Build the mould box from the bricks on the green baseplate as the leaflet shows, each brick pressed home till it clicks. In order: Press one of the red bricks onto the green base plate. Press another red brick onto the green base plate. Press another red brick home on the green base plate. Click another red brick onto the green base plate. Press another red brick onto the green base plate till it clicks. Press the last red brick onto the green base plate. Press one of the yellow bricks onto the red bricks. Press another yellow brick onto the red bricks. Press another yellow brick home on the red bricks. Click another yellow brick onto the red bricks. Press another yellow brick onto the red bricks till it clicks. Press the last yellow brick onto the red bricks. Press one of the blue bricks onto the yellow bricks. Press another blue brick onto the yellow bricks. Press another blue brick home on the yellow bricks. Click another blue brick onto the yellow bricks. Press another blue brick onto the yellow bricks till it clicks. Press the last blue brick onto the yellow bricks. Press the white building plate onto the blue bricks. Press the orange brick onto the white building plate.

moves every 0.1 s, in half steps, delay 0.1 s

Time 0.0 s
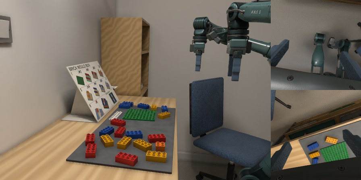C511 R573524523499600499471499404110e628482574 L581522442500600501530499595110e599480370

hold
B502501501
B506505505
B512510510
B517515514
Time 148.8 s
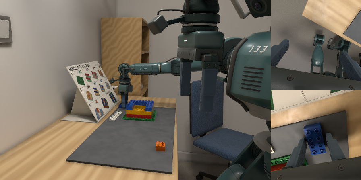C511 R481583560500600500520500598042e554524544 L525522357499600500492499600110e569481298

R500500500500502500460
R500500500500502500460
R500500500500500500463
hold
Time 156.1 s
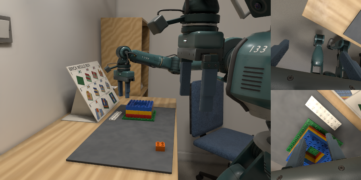C511 R479561518501600500426501567042e548522540 L525522357499600500492499600110e569481298

R468564506500442500500
R476564504500446500500
R484550503500458502500
R494532501500474502500
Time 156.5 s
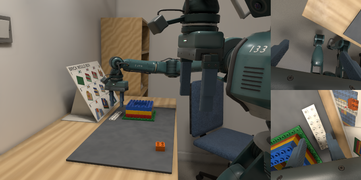C511 R472573519501600500406501534042e545525537 L525522357499600500492499600110e569481298

R498514500500486500500
hold
hold
R500508502
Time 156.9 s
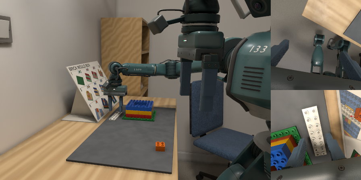C511 R471577519500600500402500521042e544526537 L525522357499600501492499600110e569481298

R500518502
R500528502
R500532500
R500526500
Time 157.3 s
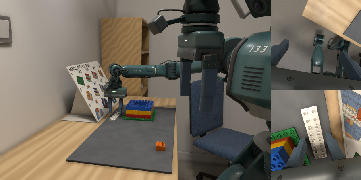C511 R471581520500600500402500521042e544528537 L525522357499600501492499600110e569481298

R500516500500500500460
R500508500500500500460
R500502500500500502460
hold
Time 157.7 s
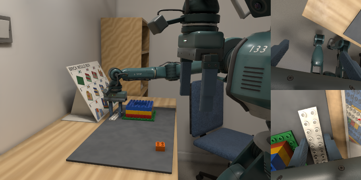C511 R471585520500600500402500521031e544529536 L525522357499600501492499600110e569481298

R500498500
R500484500
R500466500498502500500
R500442500500508500500
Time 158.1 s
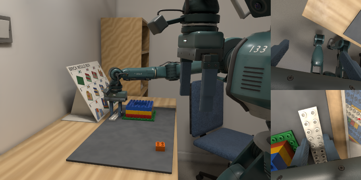C511 R471583520500600500402500521031e545528537 L525522357499600500492499600110e569481298

R500424500500518498500
R506424501500536498500
R515436503500552500500
R527448505502560500500
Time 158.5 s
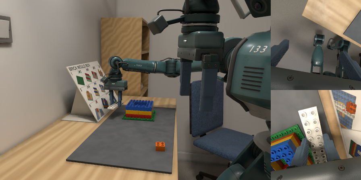C511 R472569520500600500407500536031e544524538 L525522357499600501492499600110e569481298

R538456508500562500500
R546466510500560500500
R553478513500560500500
R559490514500560500500
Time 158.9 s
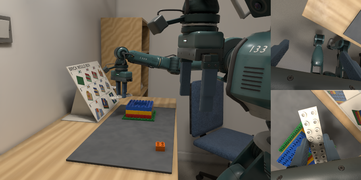C511 R480559521499600500433500574031e550521542 L525522357499600501492499600110e569481298

R561500512500560498500
R559510510500562498500
R555520511500560500500
R549526512500556500500
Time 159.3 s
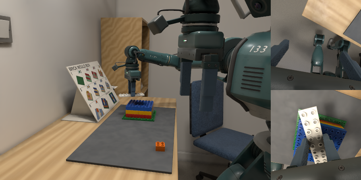C511 R493558524500600500474500596031e563518549 L525522357499600501492499600110e569481298

R542530509500550500500
R527526505500536500500
R514518502500524498500
hold
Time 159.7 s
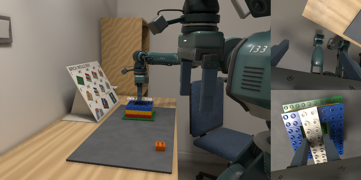C511 R502564526499600500510500599031e572514553 L526522357499600501492499600110e569481298

R502502502500502500500
R500500502
hold
hold
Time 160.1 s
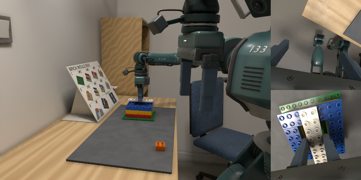C511 R503565526500600500515500599031e573513553 L525522357499600501492499600110e569481298

R500508500
R500514500
R500514500
R500512500
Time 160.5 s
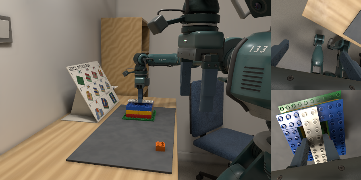C511 R503567526500600500515500599031e573514553 L525522357499600500492499600110e569481298

R500514500
R502524500
R500528500
R500532500
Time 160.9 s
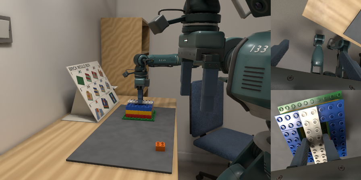C511 R503568526499600499515501599031e573514553 L526522357499600501492499600110e569481298

R502536500
R502538500
R500534502
hold
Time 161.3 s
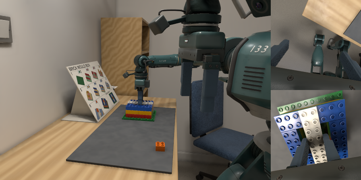C511 R503569526499600500516500599031e573514553 L526522357499600501492499600110e569481298

R500520502
R502506502
R502502502
hold
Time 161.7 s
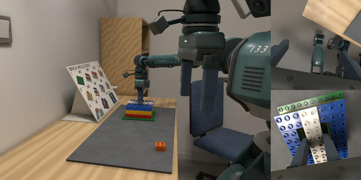C511 R503569526499600500516500599031e573514553 L526522357499600501492499600110e569481298

hold
R500502502500500498500
R500502502500500498512
hold
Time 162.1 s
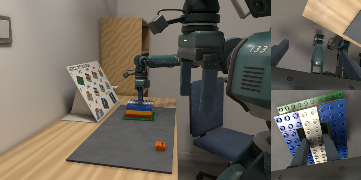C511 R503569526499600500515500599031e574514553 L525522357499600501492499600110e569481298

hold
hold
R500498500
R500484500
R501468494
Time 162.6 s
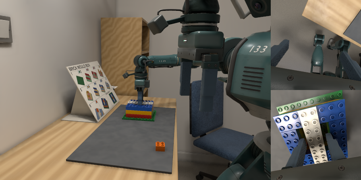C511 R503569526500600500515500599042e573514553 L525522357499600500492499600110e569481298

R506462462
R510466429500498500500
R514480408
R516498396500498500500e457520485
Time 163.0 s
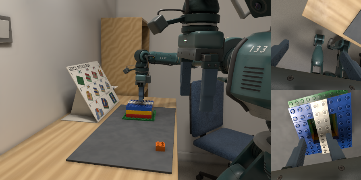C511 R504562518499600500515500599043e571514552 L525522357499600500492499600110e569481298

R518508393500498500500
R518514393500496498500
R518518395
R516520394500498500500
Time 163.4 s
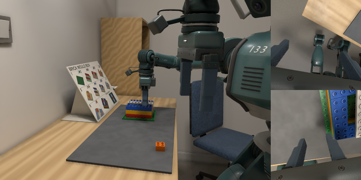C511 R508563495500600500513500599043e560520548 L526522357499600500492500600110e569481298

R516520396
R516522396500498500500
R516524394e430522439
R518524395498498500500e434508436
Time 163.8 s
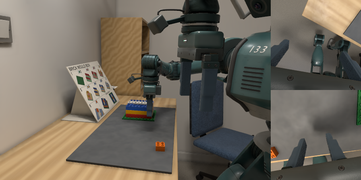C511 R512567471500600501511500599043e545530536 L525522357499600500492500600110e569481298

R519524397498496500500e435500430
R517528398e440510423
R515526400
R514524406500498500500
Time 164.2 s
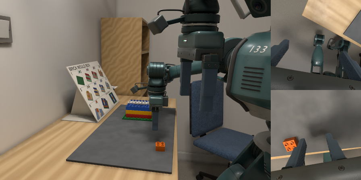C511 R516573448500600500509500600043e530531520 L525522357499600500492500600110e569481298

R512518431e469506438
R507512458e480488467
R503504481e490486488
R501502494
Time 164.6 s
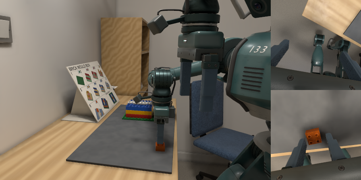C511 R519577432500600501509499600043e523533506 L525522357499600500492499600110e569481298

R500500500
hold
hold
hold
R500508502
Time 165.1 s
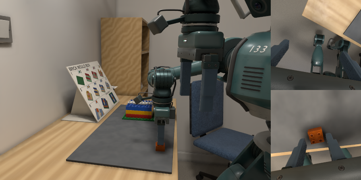C511 R519577432500600500509500600043e523532506 L525522357499600500492499600110e569481298

R500516502
R500520502
R500520500
R500516500
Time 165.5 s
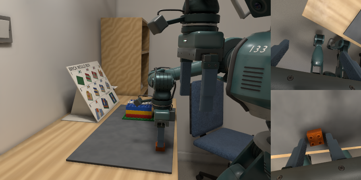C511 R519580432500600500508500600043e523534506 L525522357499600501492499600110e569481298

R500510500
hold
hold
R500500500500500500460
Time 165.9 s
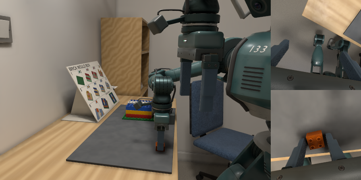C511 R519583432500600500509500600043e524535506 L525522357499600500492499600110e569481298

R500500500500500500460
R500500500500500500460
hold
R500498502
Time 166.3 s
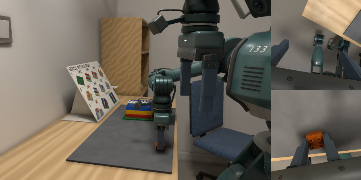C511 R519583432500600500509500600031e524535506 L525522357499600500492499600110e569481298

R499488508
R496478521
R492468548500502500500
R489464575
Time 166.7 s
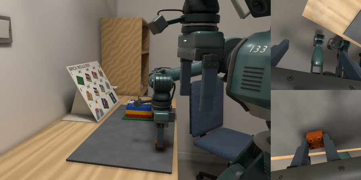C511 R518579436500600500509500600030e525532512 L525522357499600501492499600110e569481298

R486466592500502500500
R484468596
R483472598500502498500
R483474600
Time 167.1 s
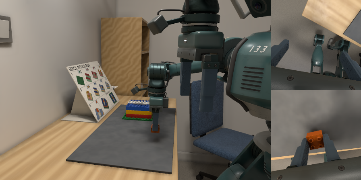C511 R515572453500600500510500599030e533527526 L525522357499600501492499600110e569481298

R483476600500502500500
R483478602
R483480602502502500500
R483482602502504500500
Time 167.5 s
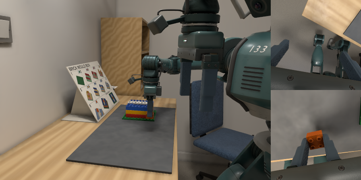C511 R511567476500600499511501599030e548520541 L525522357499600501492499600110e569481298

R483482602
R483484602500502500500
R483486602
R483488602502502500500
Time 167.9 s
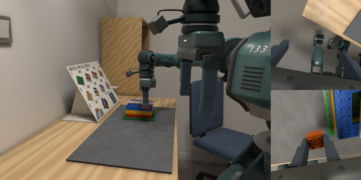C511 R508563499500600499513501599030e563515550 L525522357499600501492499600110e569481298

R483492598
R485496590500502500500
R490500569500502500500
R493504544
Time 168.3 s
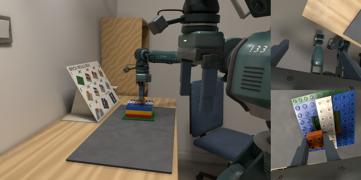C511 R504561521500600499515501599030e572512553 L525522357499600501492499600110e569481298

R495504519
hold
hold
hold
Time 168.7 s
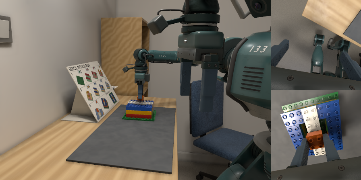C511 R503561527500600500515500599030e573511553 L525522357499600501492499600110e569481298

hold
R500506498500500502500
R498512498501500504500
R498514500
R500512500
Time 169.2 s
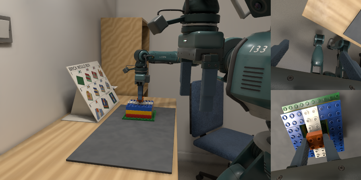C511 R502563526498600500515500599030e573511553 L525522357499600500492499600110e569481298

R500512500
R500516500
R500520500
R500522500
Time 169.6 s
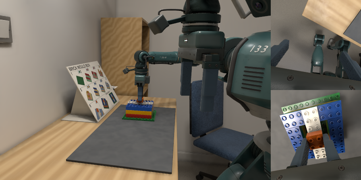C511 R502564526498600500515500599030e573511553 L526522357499600501492499600110e569481298

R500526500
hold
R500520500
R500512500
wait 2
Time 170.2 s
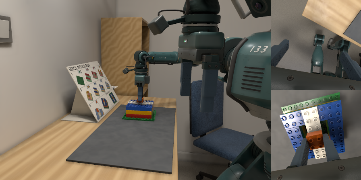C511 R502564526498600500515500599030e573511553 L526522357499600501492499600110e569481298

hold
hold
R500506500
R500502500
R502502502
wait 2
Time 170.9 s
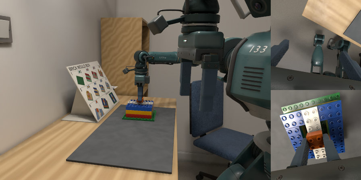C511 R502564526498600500515500599030e574511553 L525522357499600500492499600110e569481298

R500504500
R500508500
R500514500
R500518500
R500516500
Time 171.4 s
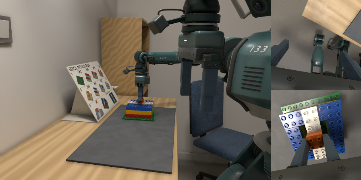C511 R503564526498600500515500599030e574511553 L526522357499600501492499600110e569481298

R500518500
hold
R500512500
R500504500
hold
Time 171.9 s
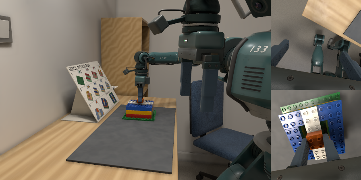C511 R503565526498600500515500599030e574511553 L526522357499600501492499600110e569481298

hold
hold
R500502500500500500516
hold
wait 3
